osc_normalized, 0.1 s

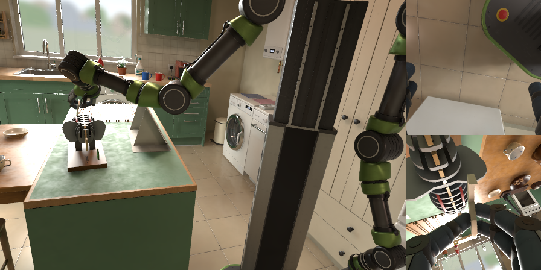R 49 -875 1141, -37 -64 -67, 65 -69 30, 0, tips 0 -9 145, 12 8 146, -12 7 146. L 145 266 628, 8 5 -100, -82 -56 -10, 126, tips 0 75 145, 12 -74 147, -12 -74 147. Base. Camera 927 -194 1427, -92 -17 -34, -22 97 9

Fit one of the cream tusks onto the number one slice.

[0.000, 0.002, 0.002, 0.000, 0.000, 0.000, 1.00, 0.000, 0.000, 0.000, 0.000, 0.000, 0.000, 0.000, 0.000, 0.000, 0.000, 0.000, 0.000, 0.000, 0.000, 0.000, -1.00, 0.000, 0.000, 0.000, 0.000, 0.000, 0.000, 0.000, 0.000, 0.000, 0.027, 0.006, -0.004]
